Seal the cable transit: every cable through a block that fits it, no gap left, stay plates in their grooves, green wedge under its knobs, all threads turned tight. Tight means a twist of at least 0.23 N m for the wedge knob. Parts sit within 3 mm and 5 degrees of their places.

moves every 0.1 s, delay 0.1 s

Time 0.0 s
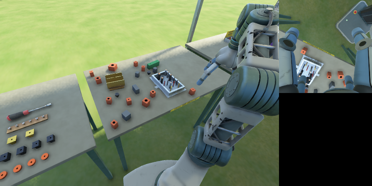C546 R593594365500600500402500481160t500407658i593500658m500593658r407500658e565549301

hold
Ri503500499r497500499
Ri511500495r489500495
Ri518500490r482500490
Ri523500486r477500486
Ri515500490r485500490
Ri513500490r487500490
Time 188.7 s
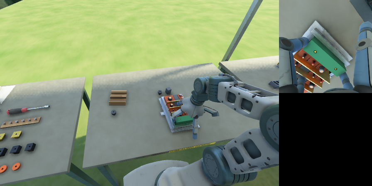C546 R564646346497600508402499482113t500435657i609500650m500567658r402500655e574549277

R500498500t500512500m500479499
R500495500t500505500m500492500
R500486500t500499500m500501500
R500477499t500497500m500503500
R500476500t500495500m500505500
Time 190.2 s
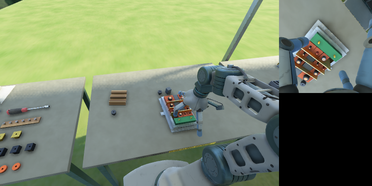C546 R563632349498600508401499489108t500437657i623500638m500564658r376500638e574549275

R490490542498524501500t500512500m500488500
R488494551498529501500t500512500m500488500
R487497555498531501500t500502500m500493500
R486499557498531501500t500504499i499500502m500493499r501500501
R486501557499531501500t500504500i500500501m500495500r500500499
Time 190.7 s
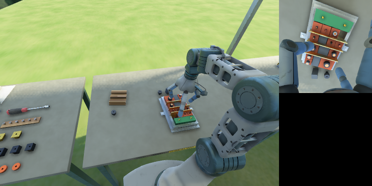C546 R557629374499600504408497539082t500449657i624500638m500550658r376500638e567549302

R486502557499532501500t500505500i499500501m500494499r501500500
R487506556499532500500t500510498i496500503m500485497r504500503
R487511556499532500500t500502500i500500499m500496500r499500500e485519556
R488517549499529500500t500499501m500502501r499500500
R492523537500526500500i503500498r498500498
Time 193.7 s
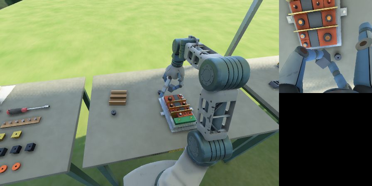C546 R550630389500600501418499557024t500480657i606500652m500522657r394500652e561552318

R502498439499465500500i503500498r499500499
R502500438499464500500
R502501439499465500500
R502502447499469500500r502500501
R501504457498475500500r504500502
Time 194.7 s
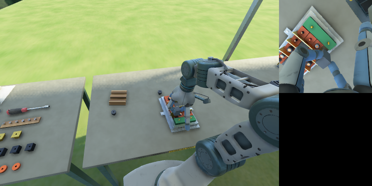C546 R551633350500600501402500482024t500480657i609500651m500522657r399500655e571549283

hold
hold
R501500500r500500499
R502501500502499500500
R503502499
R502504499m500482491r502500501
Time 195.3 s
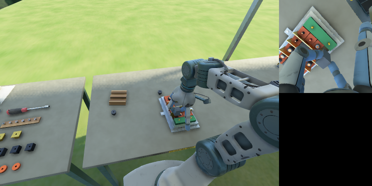C546 R552633350500600502402500481024t500480657i609500651m500522657r401500655e572549282

R500505500
R499506500
R500505500
R500506500
R500506500
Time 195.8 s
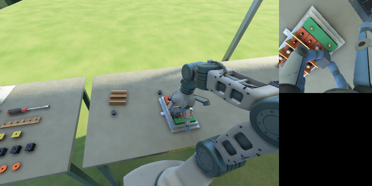C546 R552636350500600502402500481024t500480657i609500651m500522657r403500656e572549283

R500506500
R500505500
R500505500
R500505500
R500506500
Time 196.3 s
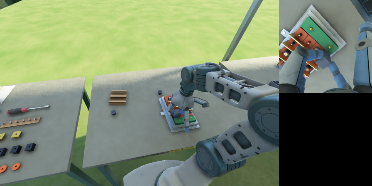C546 R552639350500600502402500481024t500480657i609500651m500522657r403500656e571549284

R501507500
R500506500
R500505500
R500504500
hold
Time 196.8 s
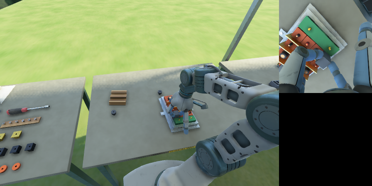C546 R552642350500600502402500481024t500480657i609500651m500522657r403500656e571549285

hold
hold
R501498500t500506497m500489495
R501496500t500501499m500498499
R500491500t500498500m500502500
R500487500t500496500m500504500
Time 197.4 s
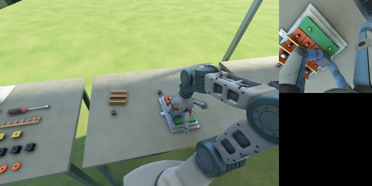C546 R552640350500600502402500481027t500478657i609500651m500524657r403500656e571549284

R500486500t500493500i503500498m500506500r495500498
R500489500t500493500i507500495m500506500r485500492
R500494500m500504500r482500489
Ri506500495r482500488
Ri506500495r486500489
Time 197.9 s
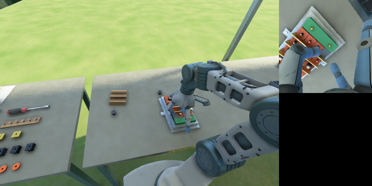C546 R552636350500600502402500481041t500470657i615500646m500530657r386500647e572549282

Ri507500494r490500492
Ri508500493
Rt500497502i504500497m500503502r499500499
Rt500482505i495500504m500518505r507500505
Rt500463506i482500513m500540506r518500513
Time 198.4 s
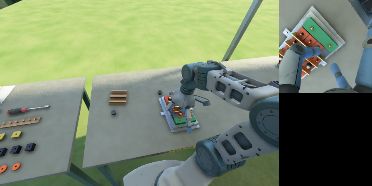C546 R552636350500600502402500481050t500465659i622500640m500534659r379500641e571549282

Rt500450501i474500516m500550501r525500516
Rt500455496i477500513m500548495r523500513
Rt500471494
Rr507500503
hold
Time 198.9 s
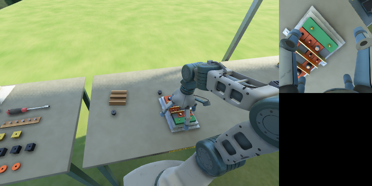C546 R552636350500600502402500481160t500408658i595500657m500592658r406500657e571549282

hold
R499493503500501500500t500512500i487500500m500488500r512500500
R497487509500504500500m500488500
R493485524500509500500t500511500i488500500m500489500r511500500
R489488540500513500500t500510499i489500499m500490499r511500499e489499538
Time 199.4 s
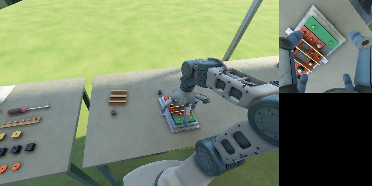C546 R551631355500600502401500488144t500419658i582500658m500582658r417500658e570549286

R485492555499516500500t500510500i488500500m500489500r511500500
R483497561499518501500t500510500i488500500m500489500r511500500
R480500566500519500500t500511500i488500500m500489500r512500500
R481504566501520500500t500511500i488500500m500489500r512500500
R482511564501520500500t500511500i488500500m500489500r512500500
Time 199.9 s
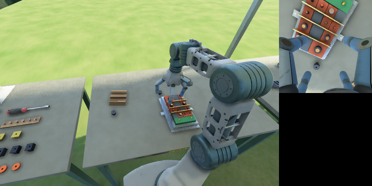C546 R542630386500600500402500520113t500435658i565500657m500567658r434500658e559552317

R483520560500519500500t500511500i488500500m500489500r512500500
R486529546500517500500t500511500i488500500m500489500r512500500
R491534529501514500500t500512500i488500500m500488500r512500500
R497528514502510500500t500505500i495500500m500489500r510500500
R499519505501505500500t500506500i495500500m500495500r505500500
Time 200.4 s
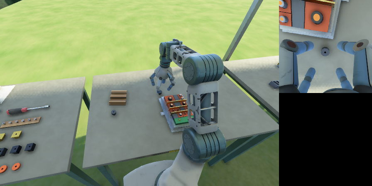C546 R536643406500600499411500546080t500451658i549500658m500550658r450500658e551561338

R500510501501502500500t500502500i499500500r501500500
R500503500t500507498i490500498m500492498r508500498
Rt500502500i499500500m500498500r501500500
Rt500500499i499500500m500498500r501500500
Rt500498501
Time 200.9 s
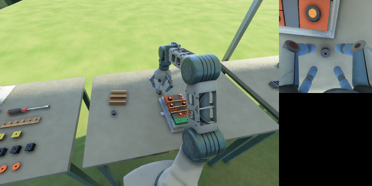C546 R536646407500600500412500548071t500455657i545500657m500546658r455500657e551561339

R500504500500499500500t500512500i489500500m500488500r512500500
R500511500500497500500t500511500r512500500
R500516500500496500500t500512500i488500500m500488500r512500500
R500517500t500512500i488500500m500488500r512500500e502507504
R500514500t500512500i488500500m500488500r512500500
R500509500t500508500i488500500m500489500r511500500
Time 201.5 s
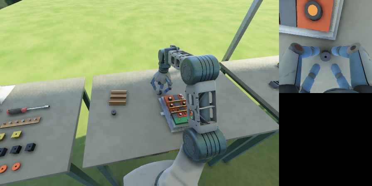C546 R536652407500600500410500544040t500471658i530500657m500530658r470500658e551564340

Rt500504498i494500498m500494498r506500498
R500501500t500503500i496500500m500496500r504500500
Rt500504499i495500498m500495498r505500498
Rt500508497i489500495m500488495r512500495
R500498500t500512494i482500491m500482491r518500491
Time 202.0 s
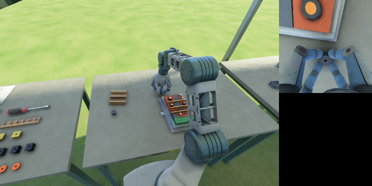C546 R536654407500600500410500544025t500478657i522500657m500522657r478500657e551564341

R500493500
R500483498500498500500t500510495i484500492r516500492
R501471496500496500500
R505464484500492500500
R510464465500487500500
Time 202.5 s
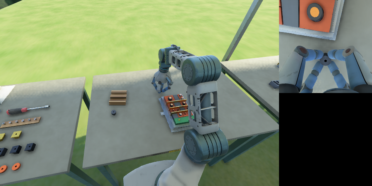C546 R537645406500600501409499541023t500479656i521500656m500521657r479500657e553560335

R515471449499484500500
R518482441499483500500
R519492439499483499500
R519497437499483499500
R519499437499483500500
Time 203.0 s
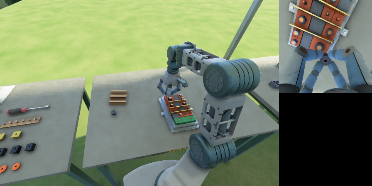C546 R545635378501600501401500513023t500479656i521500656m500521657r479500657e563550307

R519500437499483500500
R518501441499484500500
R515503450499487500500
R511505464498490500500
R506507480498494500500
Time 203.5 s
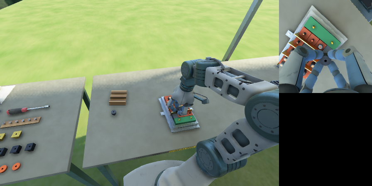C546 R554635349500600501401501486023t500479656i521500656m500521657r479500657e572549281

R502507491499487500500
R500504497499472500500
R500500499499460500500
R500499501500455500500
R500500501500454500500
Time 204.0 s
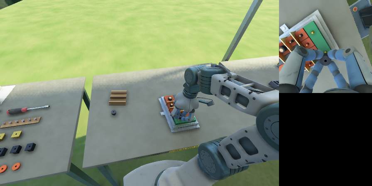C546 R555637345500600500417500444023t500479656i521500656m500521657r479500657e573549279

R500500500500454500500
R500500500500454500500
R500500500500454500500
R500500500500465500500
R500500500500482500500
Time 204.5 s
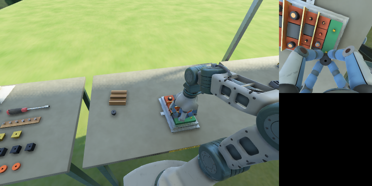C546 R555637345500600500485500401023t500479656i521500656m500521657r479500657e573549279

hold
hold
hold
hold
R501501499
R501502499
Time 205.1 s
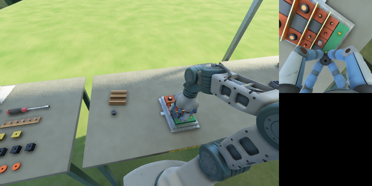C546 R555637345500600500494500400023t500479656i521500656m500521657r479500657e573549279

R500504500
R500505500
R500506500
R500506500
R500506500
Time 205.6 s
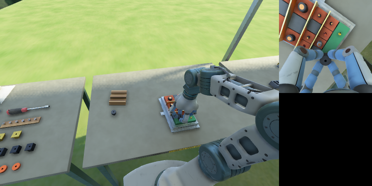C546 R555640345500600500494500400023t500479656i521500656m500521657r479500656e573549280

R500506501i485501493r516501492
R500504501i485501493r516501492
R500500500t500509496i485501492m500483491r516501492
Ri485501492r516501492
R500500501i485501492r516501492
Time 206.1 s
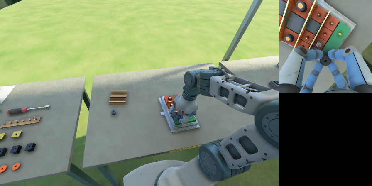C546 R555641345500600500494500400022t500479656i521500656m500521657r479500656e573549280

Ri485501493r516501492
Ri485501493r516501492
Ri485501493r516501492
R500500501501507500500i485501493r516501492
R500500501501527500500i485501493r516501492
R500500501500546500500i485502493r516501492
R500500501500555500500i485502493r516502492
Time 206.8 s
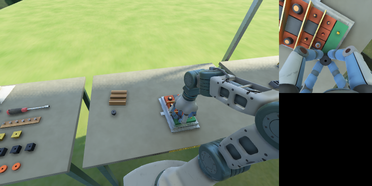C546 R555641345500600501469500405022t500479656i521500656m500521657r479500656e573549280

R500500501500557500500i485502493r516502492
R500500501500558500500i484502492r516502492
R500500501500558500500i484502492r516502492
R500500501500557500500i484502492r516502492
R500500501500557500500i484502492r516502492
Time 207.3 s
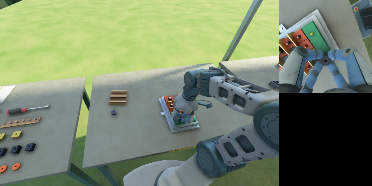C546 R555641345500600500403500476022t500479656i521500656m500521657r479500656e572549280

R500500501500557500500i484502492r516502492
R500500501500557500500i484502492r516502492
R500500501500557500500i484502492r516502492e500500501
R500500501501558500500i484502493m501483492r516502493
R500500501501558500500i485502493m501484492r516502492
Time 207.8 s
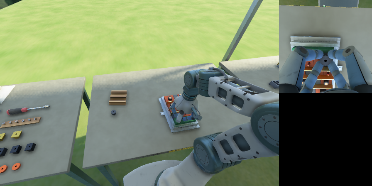C546 R555641345500600500429500571022t500479656i521500656m500521656r479500656e571550279

R500500501500557500500i484502492r516502492
R500500501500557501500i484502493m501483492r516502492
R500500501500557501500i484502493m501483492r516502492
R500500501500557500500i484502493m501484492r516502492e500500501
R500500501500557500500i485502492r516502492
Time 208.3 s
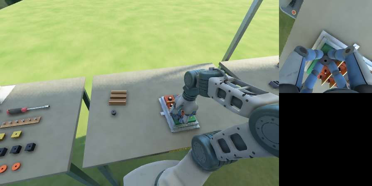C546 R555641345500600500514500599023t500479656i521500657m500521657r479500657e570550279

R500500501501557500500i485502493m501484492r516502492e500499500
R500500501501557500500i485502492m501484492r516502492e502499501
R500500501500557500500i485502493m501484492r516502492
R500500501500557501500i485502493m501484492r516502492
R500500501500558500500i485502493m501484492r516502492e500500500
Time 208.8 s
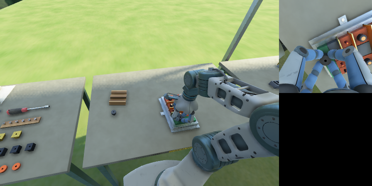C546 R555641345500600500592500540023t500479656i521500657m500521657r479500657e570550279

R500500501501557500500i485502493m501484492r516502492
R500500501501557500500i485502493m501483492r516502492
R500500501500557500500i485502493m501484492r516502492e498500500
R500500501500557500500i485502493m501484492r516502492
R500500501501550500500i485502493m501483492r516502492
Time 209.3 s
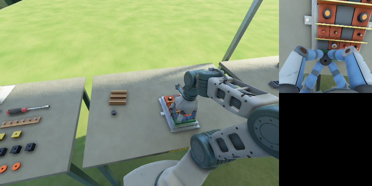C546 R555641345500600500575500434023t500479656i521500657m500521657r479500657e569551279

R500500501501530500500i485502493m501483492r516502492
Ri485502493m501483492r516502492
Ri485502492m501483491r516502491
Ri485502493m501483492r516502492
Rt500509496i486502493m501485492r515502493
R500500501500495500500t500504498i494501497m500493497r507501497
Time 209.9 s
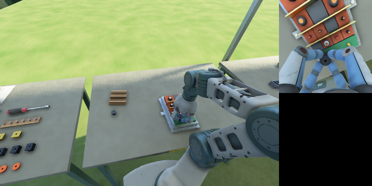C546 R555641345500600500546500411023t500479656i521500656m500521657r479500656e568551278

R500500501500489500500t500499500i501500500m500501500r499500500
R500500501500473500500t500497500i503500500m500503500r497500500
R500500501500454500500t500495500i504500500m500504500r496500500
R500500501500442500500i504500500r497500500
R500500500500440500500m500502500
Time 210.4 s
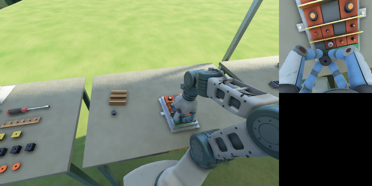C546 R555641345500600500582500443030t500475656i524500657m500525657r475500657e569550279

R500500500500440500500r499500500
R500500500500439500500i501500500m500501500r499500500
R500500500500439500500t500499500i502500500m500502500r498500500
R500500500500440500500t500498500
R500500500500440500500t500498501i502500501
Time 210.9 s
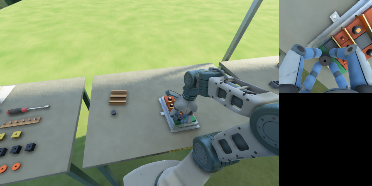C546 R555641345500600500588500547035t500473657i527500657m500527657r473500657e571550279

R500500500500440499500
R500500500500440499500
R500500500500440500500
R500500500499439500500
R500500500500440500500
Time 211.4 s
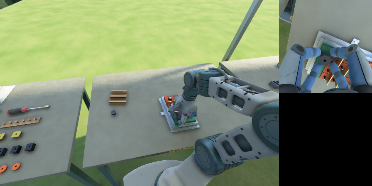C546 R555641345500600501499499600037t500471657i529500658m500528657r472500657e572549280

R500500500500440500500
R500500500500440499500
R500500500500440499500
R499500500500439500500
R500500500500439500500
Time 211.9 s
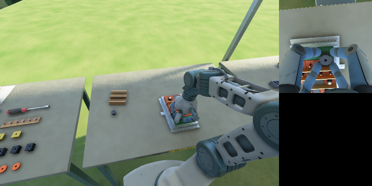C546 R555641345500600500411500545037t500471657i529500658m500528657r472500657e572549280

R500500500500440500500
R500500500500440499500
R500500500500440499500
R500500500500440500500
R500500500500440500500
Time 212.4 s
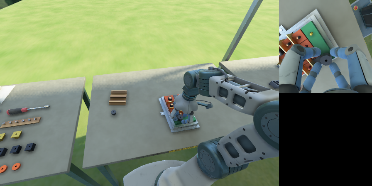C546 R555641345500600500419500441037t500471657i529500658m500528657r472500657e573549281

R500500500500440500500
R500500500500440500500
R500500500500457500500
R500499500501480500500
hold
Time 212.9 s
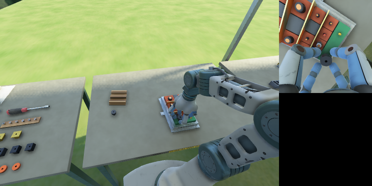C546 R555641345500600500498500400037t500471657i529500658m500528657r472500657e573549280

R500500500500500500500
hold
R500500500500501500500t500505500i494500500m500496501r504500501
R500500500500503500500
R500500500500506500500t500505500i494500500m500496500r504500500
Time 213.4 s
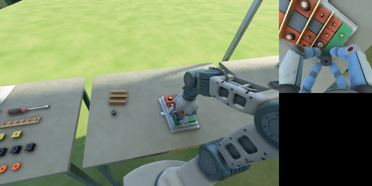C546 R555641345500600500499500400034t500474658i526500658m500526658r474500657e573549280

R500500500500510500500t500501499i498500499
R500500500500519500500t500504498i493500497m500492497r507500497
R500500500500535500500t500508496i487500494m500486494r513500494
R500500500500549500500t500511495i482500491m500481491r518500491
R500500500500555500500e502499501
